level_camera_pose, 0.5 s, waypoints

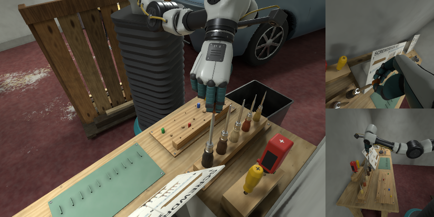R 95 302 325, -2 100 -6, -35 -7 -93, 6, tips 15 34 124, 24 55 125, 6 55 125, -10 43 56, -22 42 51. Base. Camera 598, -6 68 73, 100 9 0
R524575331498600494465493407006t500500500i500500500m500500500r500500500l500500500 B500500500

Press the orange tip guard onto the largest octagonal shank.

R524577331498600494465493407000t500509498i499495498m499496498r500501499
